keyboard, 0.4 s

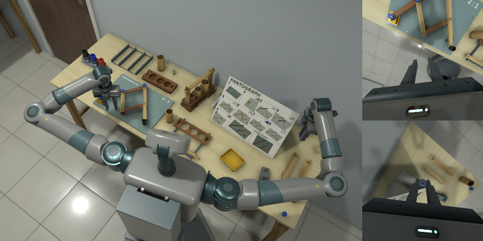R 615 1336 795, 1 100 0, -10 1 -99, 23. L -370 1331 969, -1 100 0, 100 1 1, 36. Base. Camera 1534, 0 83 55, 100 0 0

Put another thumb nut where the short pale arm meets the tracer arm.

R> a105 r8 w39 q19 x11
